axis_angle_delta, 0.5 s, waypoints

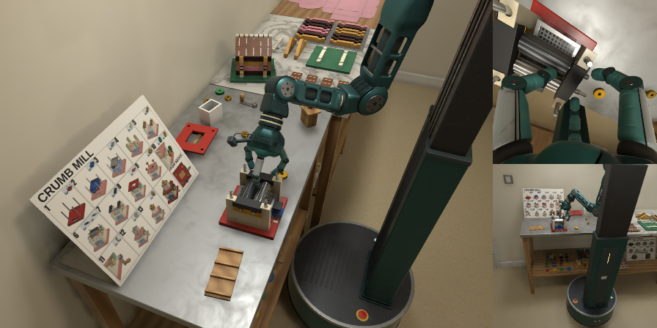R 337 274 969, 8 5 -100, 6 -100 -4, 63, tips 0 -42 152, 34 19 152, -33 19 153. Base. Camera 95 964 1700, 28 -67 -69, -92 -38 0

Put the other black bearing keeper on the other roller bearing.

position: 0.0 0.0 1.4; gripper: 6.0; thumb: 0.0 0.4 0.0; index: 0.0 0.0 0.0; middle: -0.1 0.0 0.0
base: 0.0 0.0 0.0
